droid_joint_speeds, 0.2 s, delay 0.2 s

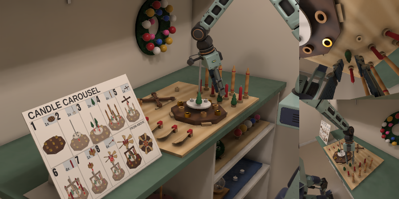R joints 6 37 0 104 -22 52 -40, 452 -129 79, -23 -27 -94, 76 -65 0, 40. Torso joints 415. Base. Camera -272 1395 649, 55 -76 -35, -81 -59 0

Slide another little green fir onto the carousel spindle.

[-0.01, 0.11, -0.01, -0.02, -0.01, -0.07, 0.04, 1.00, 0.000, 0.000, 0.000, 0.00]
